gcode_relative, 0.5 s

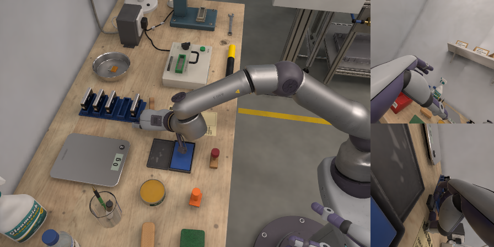R 693 -432 0, -2 -68 -73, 98 -14 11, 7, tips 16 30 113, 25 73 112, 6 34 94, -11 28 84. L 437 87 318, 67 -72 -20, -72 -56 -40, 106, tips 17 12 136, 28 -115 137, 5 -116 138, -18 -116 134. Camera 680 214 847, -10 -59 -80, -99 16 0

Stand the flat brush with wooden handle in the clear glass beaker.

T1 G91 G1 X-0.3 Y0.1 Z16.5 A0.0 B0.0 C0.0 S0.0
T1 M100 (thumb) 0.1 -0.8 0.8
T1 M100 (index) 0.9 -0.1 2.2
T1 M100 (middle) 0.0 -2.7 -9.0
T1 M100 (ring) 0.0 -1.5 -8.8
